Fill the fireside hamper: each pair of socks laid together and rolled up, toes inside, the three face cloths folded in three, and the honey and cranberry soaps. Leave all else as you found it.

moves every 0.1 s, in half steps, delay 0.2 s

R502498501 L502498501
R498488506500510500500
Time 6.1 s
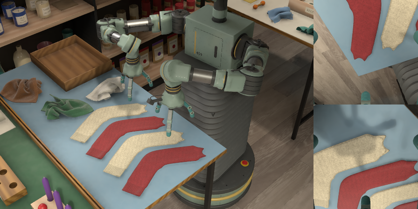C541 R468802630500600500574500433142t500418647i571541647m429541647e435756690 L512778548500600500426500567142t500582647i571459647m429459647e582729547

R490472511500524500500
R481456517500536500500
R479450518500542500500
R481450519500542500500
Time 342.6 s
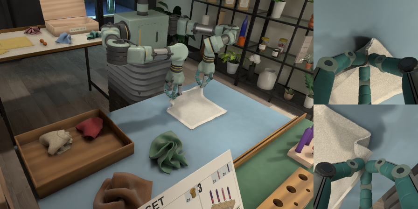C533 R528657514496600506437493577001t500489645i504505643m493504643e464591487 L572657547496600506591502541005t500512644i510498644m493493644e612598604

R519506478512500510500 L517508476512500510500
R517508476514500510500 L517508476512500510500
R517512478514500510500 L517510478514500510500
R514514479514500510500 L516514482514500510500
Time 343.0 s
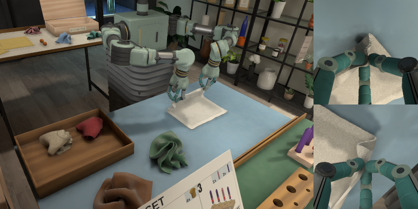C533 R531658510490598514438483576001t500489645i504505643m493505643e468592488 L575658543489598514591504541005t500512644i510498644m493493644e610598600

R514518481514500510500 L516518482514500510500
R516518482514500510500 L514520481514500510500
R516518482513500512500 L514520481514500510500
R514518481513500512500 L514518481514500510500
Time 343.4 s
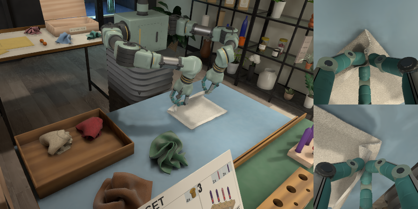C533 R534661506483596523439471574001t500489645i504505643m493505643e473594489 L578661539483596522591507542005t500512644i510498644m493493644e607599595

R513522483514500510500 L513522483514500510500
R511524484512500510500 L513524485514500510500t500489495
R510528486512500510500 L510528486512500510500
R508526488510500509500 L510526488512500508500
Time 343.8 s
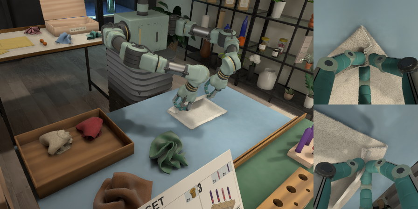C533 R537665502476592532442461571001t500489645i504505643m493505643e481597492 L581665536476592531590509542005t500512644i510498644m493493644e603601588

R506518493509500505500 L504516493t500488494
R501506498 L502506499504500501500m514511491
R498498501500500500500 L498498501i483507490
hold
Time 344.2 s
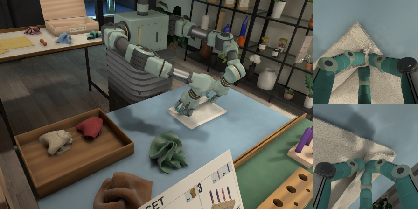C533 R539670500472588538444453568001t500489645i504505643m493505643e488601496 L582670534472588537590510543005t500511644i510497644m493493644e598603582

Lm514511490
hold
hold
hold
R496498501
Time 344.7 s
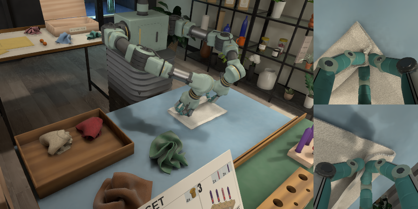C533 R539670500472588537444453568001t500489645i504505643m493505643e488601496 L582670534472589537590510543005t500511645i510497644m493493644e598603581

hold
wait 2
R498504501 L501504504501500502500
R498510501502502501500 L501510504
hold
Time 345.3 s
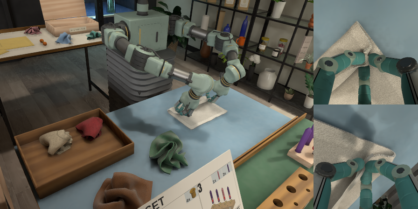C533 R538670500472588537444453568001t500489645i504505643m493505643e488601496 L582670534472589537590510543005t500511645i510497644m493493644e598603581

L499504502
hold
R497498503
hold
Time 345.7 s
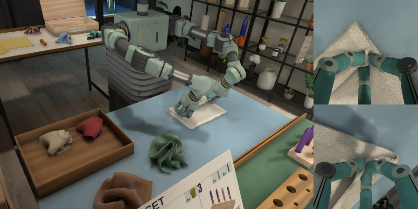C533 R538671500472588538445453568001t500489645i504505643m493505643e489602496 L583671534471588538590511543005t500511645i510497644m493493644e598605581

hold
R498496501496498499500t500508496i493494495m508495495 L498496501497500497500t500493496i488504493m508508494
R498496501495498496500t500498499i505500500m497501500 L498494501495500496500t500502500i499497499m498502500
R499494502493500496500t500491502i513505503m489505503 L498494501493500496500t500509502i507493502m490497502
R498494501493500496500t500490501i514506503m488506503 L499494502493500496500t500509502i508492502m489496502
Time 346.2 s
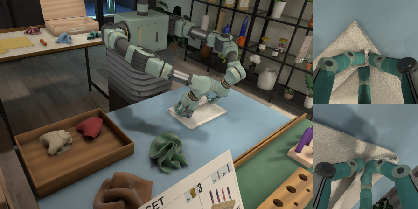C533 R538672500472589537444453568002t500489645i505505644m493505644e489602496 L583672533472589537590511543006t500512645i511497644m493493644e598605581

R500494500493500496500t500492502i512506503 L498494501493500494500t500508501i508493502m490496502
R500494500493498494500i506503501m495503501 L499494502493500494500
R500494500491500493500t500493500i507504500m493504500 L500492500493500494500t500507500i507496500m493496500
R500492500490500493500 L501492498491500493500m495497500
